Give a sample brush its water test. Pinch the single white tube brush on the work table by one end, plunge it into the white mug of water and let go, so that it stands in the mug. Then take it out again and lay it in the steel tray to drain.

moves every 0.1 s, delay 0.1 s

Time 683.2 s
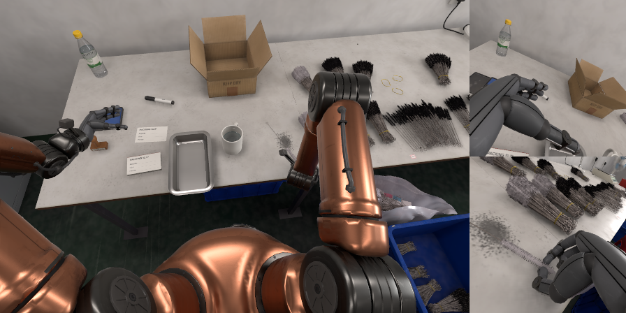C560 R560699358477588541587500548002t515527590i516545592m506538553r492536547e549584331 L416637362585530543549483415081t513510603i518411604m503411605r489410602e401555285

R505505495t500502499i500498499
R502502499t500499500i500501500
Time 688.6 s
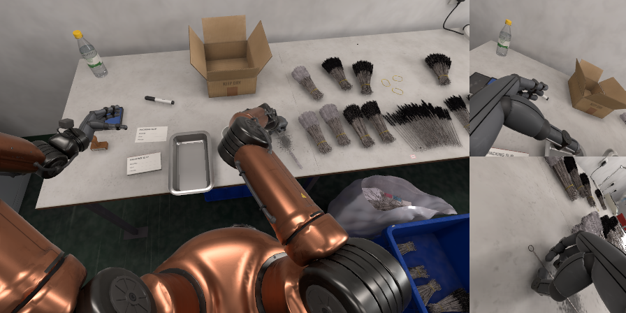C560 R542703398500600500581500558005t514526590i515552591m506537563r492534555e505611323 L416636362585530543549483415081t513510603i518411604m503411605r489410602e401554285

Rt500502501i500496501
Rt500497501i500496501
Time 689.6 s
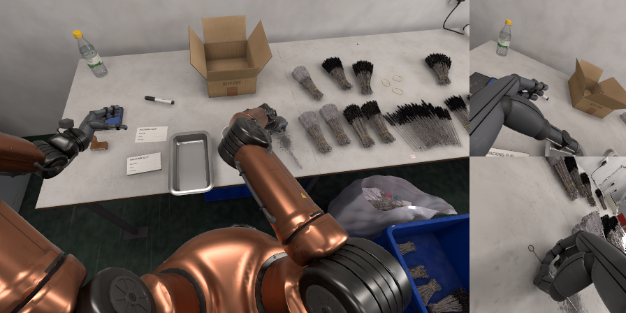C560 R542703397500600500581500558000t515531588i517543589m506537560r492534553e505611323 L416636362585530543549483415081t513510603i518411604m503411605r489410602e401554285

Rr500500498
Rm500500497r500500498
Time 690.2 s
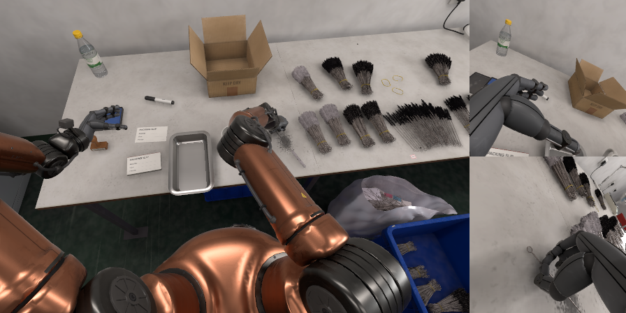C560 R542701397500600500581500558000t515531589i516542590m506537555r492534550e505609322 L416636362585530543549483415081t513510603i518411604m503411605r489410602e401554285

R491465496503497504500r500501500
R486458493504495506500t500504499
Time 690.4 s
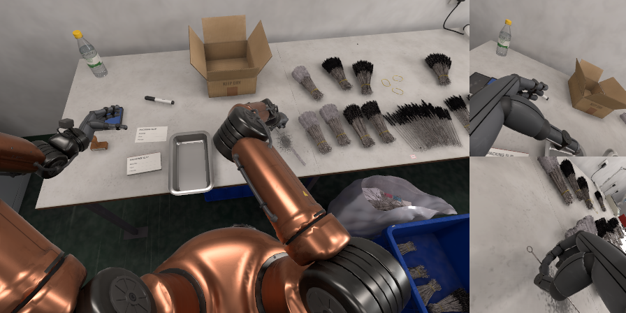C560 R541695397497600501580501560000t515531589i516542590m506537555r492535549e504603323 L416636362585530543549483415081t513510603i518411604m503411605r489410602e401554285

R482454490504493508500
R478454488505491510500i501497498
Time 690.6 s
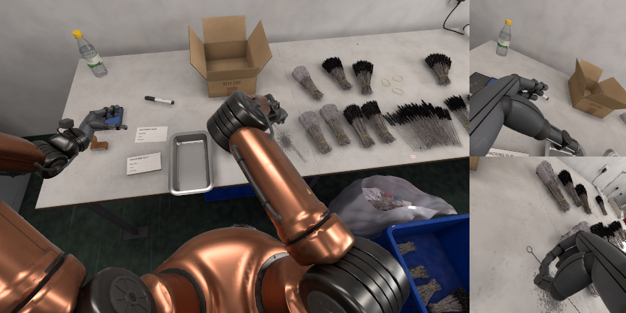C560 R537685395492600505577503563000t515531590i516542591m506537555r492535549e502591322 L416636362585530543549483415081t513510603i518411604m503411605r489410602e401554285

R476458487506490512500i501496498
R474460487507490513500
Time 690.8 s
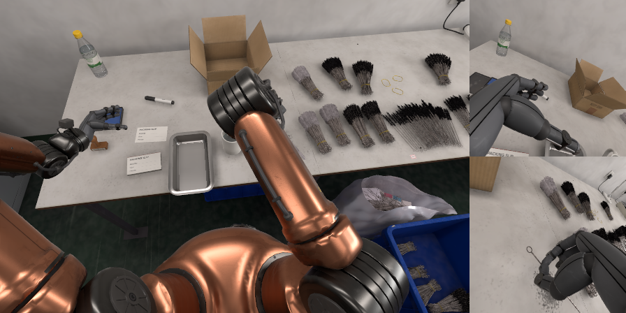C560 R531675393484598508572506569000t515532590i516542591m506537555r492535549e504577321 L416636362585530543549483415081t513510603i518411604m503411605r489410602e401554285

R473461487507489513500
R473462487507489513500
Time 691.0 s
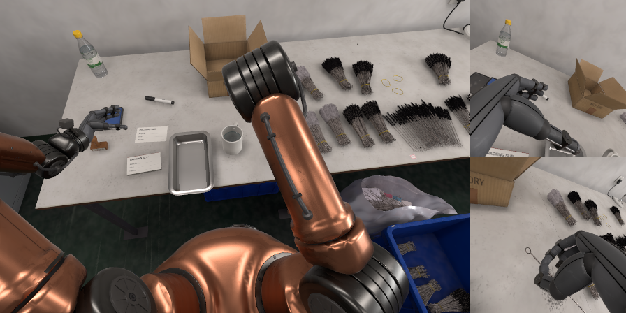C560 R527668391476596511567508573000t515532590i517542591m506537555r492535549e510563319 L416636362585530543549483415081t513510603i518411604m503411605r489410602e401554285

R473462488507489513500
R473464488507489513500e541469488
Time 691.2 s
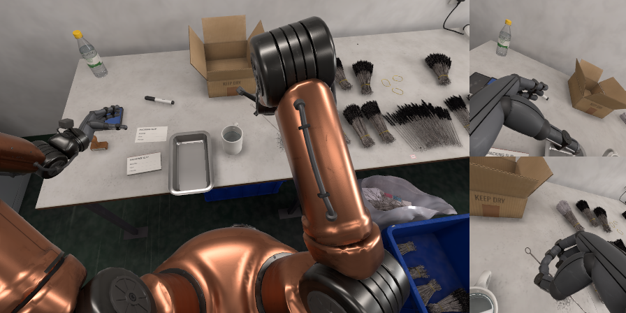C560 R518658387463592515558510581000t515532590i517541591m506537555r492535549e519553316 L416636362585530543549483415081t513510603i518411604m503411605r489410602e401554285

R474466488507489514500e540476489
R475470488507489514500e541483492
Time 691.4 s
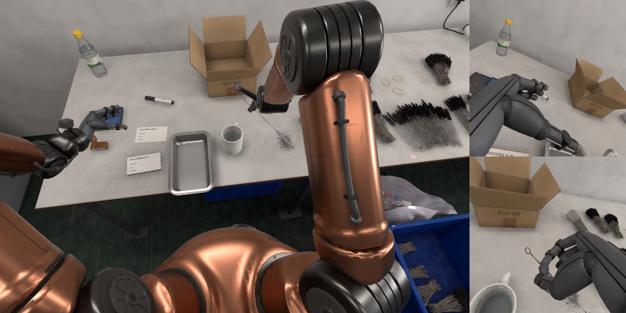C560 R512649385453587517550511586000t515532590i517541591m506537555r492535549e527545314 L416636362585530543549483415081t513510603i518411604m503411605r489410602e401554285

R475473489507489513500
R476477490507489513500
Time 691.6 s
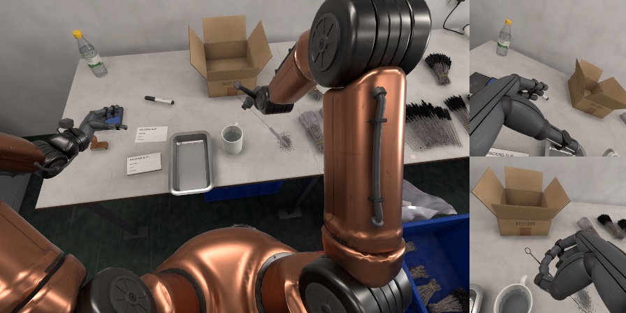C560 R506643382443580517541510590000t515532590i517541591m506537555r492535549e536541311 L416636362585530543549483415081t513510603i518411604m503411605r489410602e401554285

R477481490508488513500
R479485491508488513500
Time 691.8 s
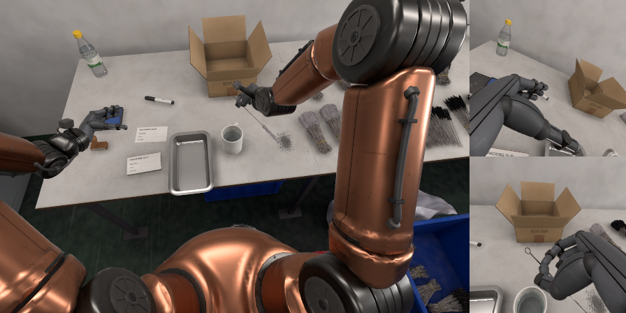C560 R502638381436575517535509593000t515532590i517541591m506537555r492535549e543540311 L416636362585530543549483415081t513510603i518411604m503411605r489410602e401554285

R479488491507489514500
R479489491507489514500
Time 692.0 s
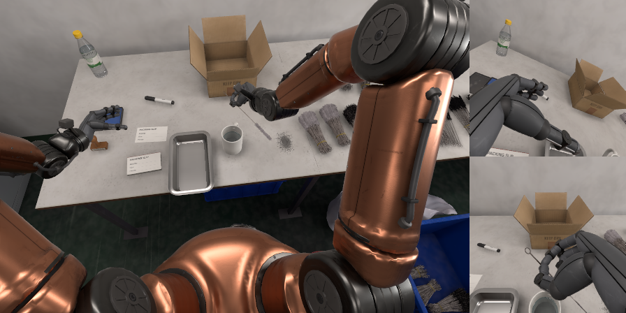C560 R495634378426566514523505597000t515532590i517541591m506537555r492535549e550541311 L416636362585530543549483415081t513510603i518411604m503411605r489410602e401554285

R479490491507489513500
R479490491507489513500e512515509
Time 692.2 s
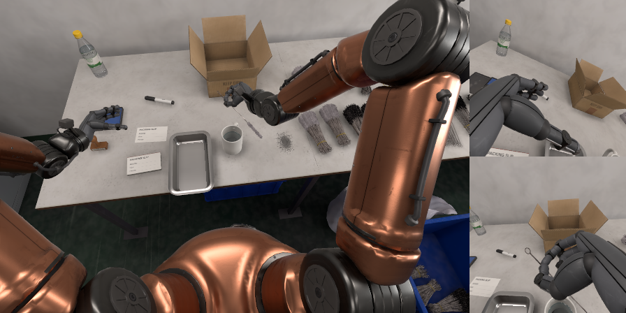C560 R490631376419557511515501599000t515532590i517541591m506537555r492535549e555544312 L416636362585530543549483415081t513510603i518411604m503411605r489410602e401554285

R479490492507489513500e509516510
R481491492507489512500e508517510
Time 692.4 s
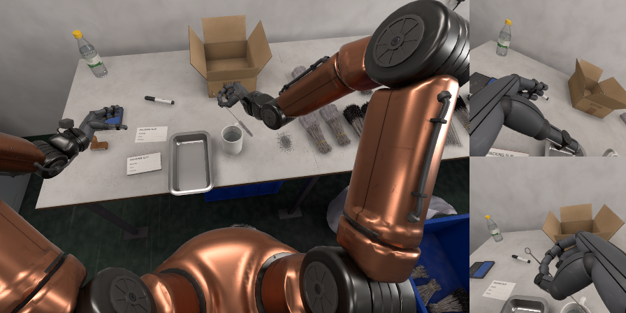C560 R487629374414551508509498600000t515532590i517541591m506537555r492535549e558547314 L416636362585530543549483415081t513510603i518411604m503411605r489410602e401554285

R483492493506491511500
R487494495504493508500
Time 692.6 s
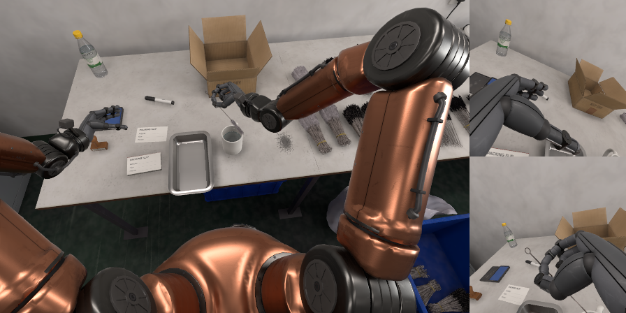C560 R481626372408540502499492600000t515532590i517541591m506537555r492535549e559551316 L416637362585530543549483415081t513510603i518411604m503411605r489410602e401554285

R492496497503496505500t500505498i500495497m500500499r500500498
R496497498502498503500
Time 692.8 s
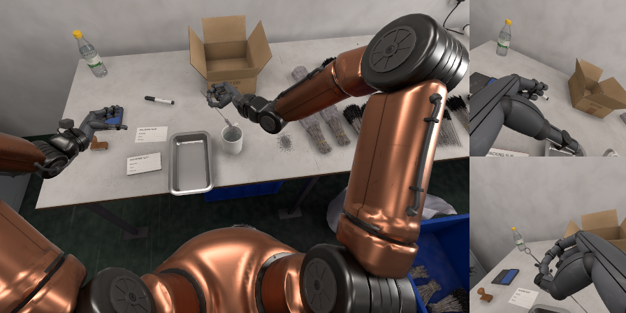C560 R479625371406535499495489599000t515532590i517541591m506537554r492535549e560554318 L416637362585530543549483415081t513510603i518411604m503411605r489410602e401555285

hold
hold
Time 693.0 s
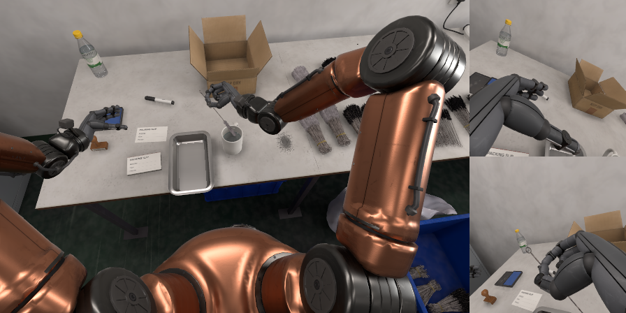C560 R478624371406534499494488599000t515532590i516542591m506537554r492535548e560555318 L416637362585530543549483415081t513510603i518411604m503411605r489410602e401554285

R497503503502499502500
R493507506505498503500
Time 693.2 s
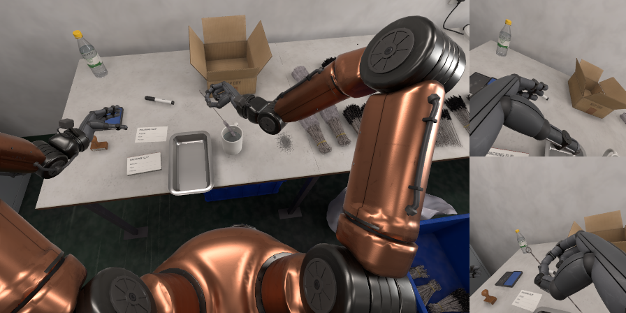C560 R478624371406533499494487599000t515532590i516542591m506537554r492535547e560555319 L416637362585530543549483415081t513510603i518411604m503411605r489410602e401555285

R493517505505498501500
R496527502503499499500
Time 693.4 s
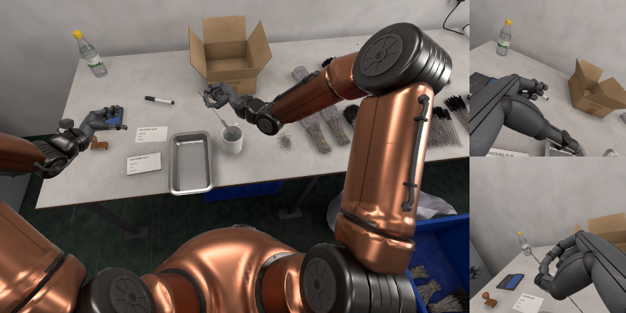C560 R476627372405531498493483598000t515532590i516542591m506537554r492535547e560558321 L416637362585530543549483415081t513510603i518411604m503411605r489410602e401554285

R499532501502500497500
R501533501502500496500
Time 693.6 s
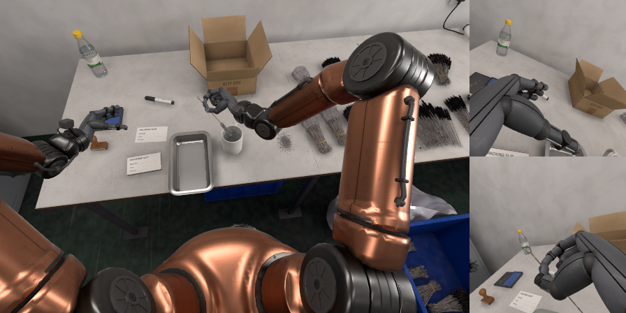C560 R476634373405533499492482598000t515532590i516542591m506537554r492535547e559563323 L416637362585530543549483415081t513510603i518411604m503411605r489410602e401554285

R502533500501500496500
R502531500501500496500
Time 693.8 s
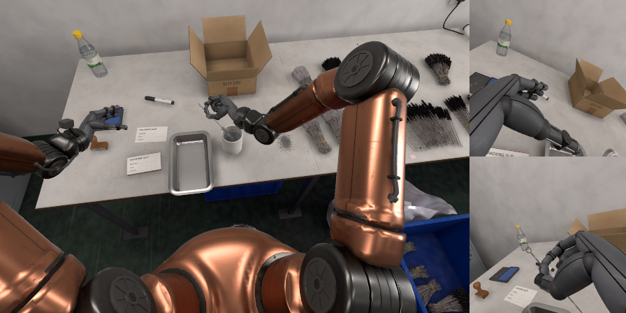C560 R476639373406535499492481598000t515532590i516542591m506537554r492535547e558568326 L416637362585530543549483415081t513510603i518411604m503411605r489410602e401554285

R501524499501500496500
R501517499501500497500t501504498i501496497m500501499r500501500
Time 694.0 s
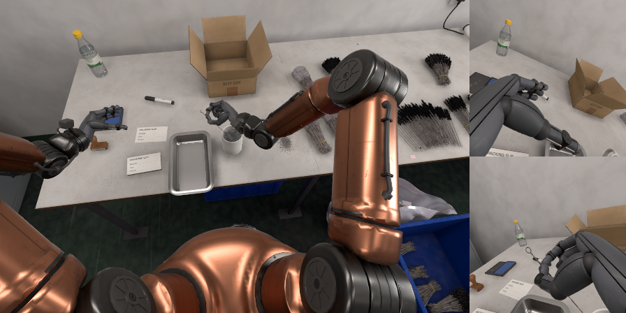C560 R476648373408538499491480598000t515532590i516542591m506537554r492535547e557573327 L416637362585530543549483415081t513510603i518411604m503411605r489410602e401554285

R501509500t500501499i500499499m500500499r500501500
Rt500499500i500501500m500499500r500499500
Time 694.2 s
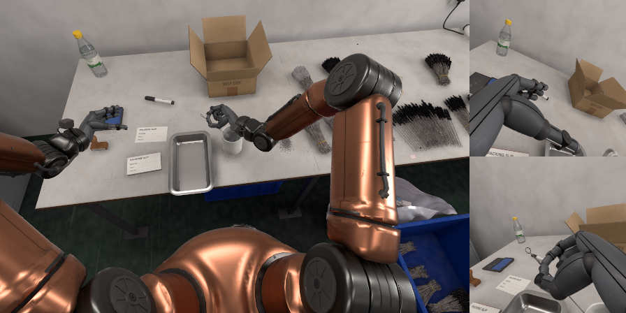C560 R477651373408540499491480597000t515532590i516542591m506538553r492536547e556576328 L416637362585530543549483415081t513510603i518411604m503411605r489410602e401554285

Rt500496500i499503501m500499501r500499500
Rt500494501i499505501
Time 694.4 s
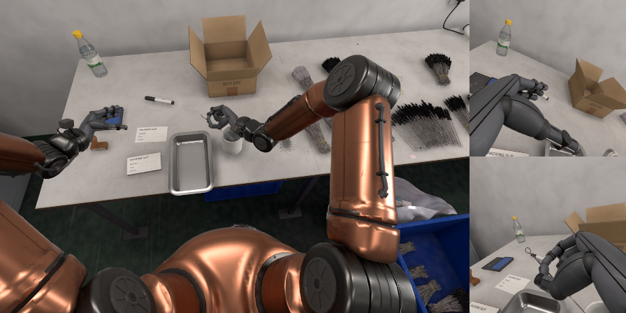C560 R477651373408540500491480597000t515531590i516542591m506537553r492535547e556576329 L416637362585530543549483415081t513510603i518411604m503411605r489410602e401554285

Rt499490501i498514500m500499503r500499504
Rt500494500i499512500m500500505
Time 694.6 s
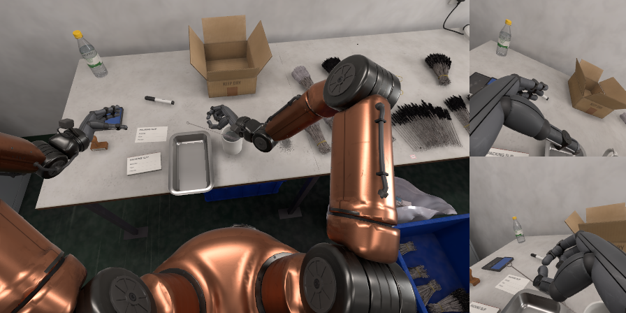C560 R477651373408540500491480597001t515528591i516545592m506537554r492535547e556576329 L416637362585530543549483415081t513510603i518411604m503411605r489410602e401554285

Rm500500505r500499505
Rm500500505r500500505
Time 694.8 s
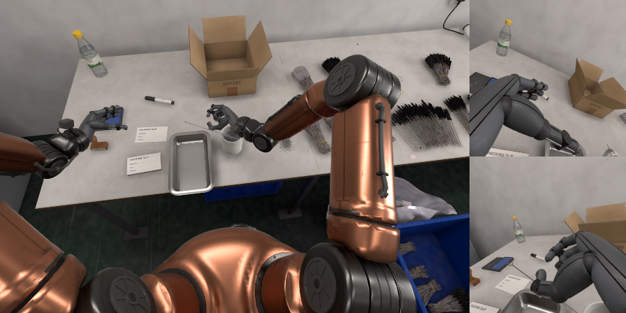C560 R477651373408540500491480597010t514523591i515554592m506536557r492534551e556576329 L416637362585530543549483415081t513510603i518411604m503411605r489410602e401554285

Rm499500504r500500504
hold
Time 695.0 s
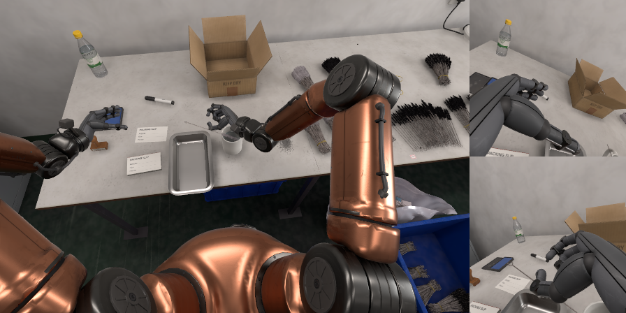C560 R477651373408540500491480597010t515523591i515556592m506536560r492534554e556576329 L416637362585530543549483415081t513510603i518411604m503411605r489410602e401554285

hold
R505497500500501497500t499498500i499502500
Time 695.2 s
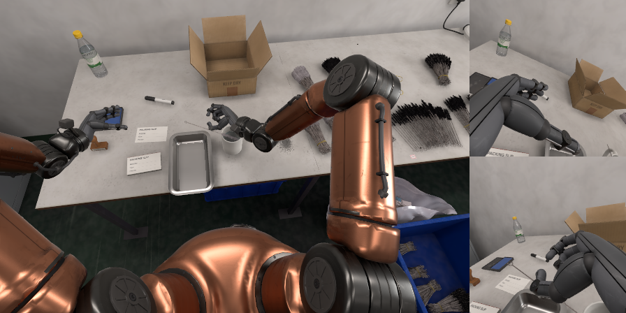C560 R477651373408540500491480597011t515523591i515556592m505536561r492534555e556576329 L416637362585530543549483415081t513510603i518411604m503411605r489410602e401554285

R509494499500501494500m500500501
R508492497500501491500e495478494
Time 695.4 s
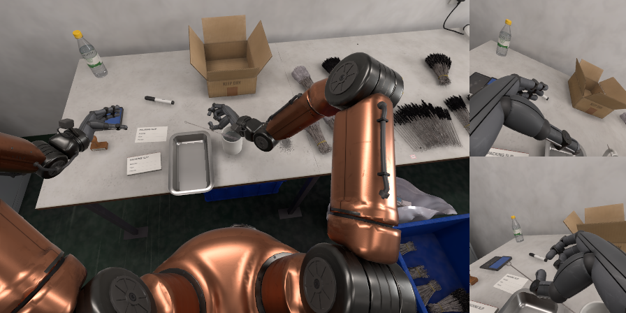C560 R477651373409542500491480598011t515523591i515556592m505536562r492534555e556575328 L416637362585530543549483415081t513510603i518411604m503411605r489410602e401554285

R504492496501502488500t500499500
R497492494501502486500
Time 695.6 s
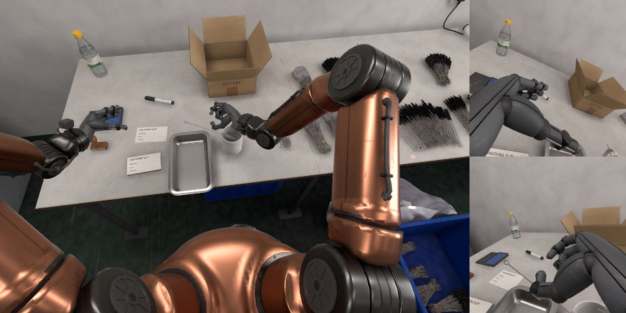C560 R480649373413549501490480598013t514521591i514558592m505536562r492534555e555570327 L416636362585530543549483415081t513510603i518411604m503411605r489410602e401554285

R492493491501502486500
R491494491501502487500
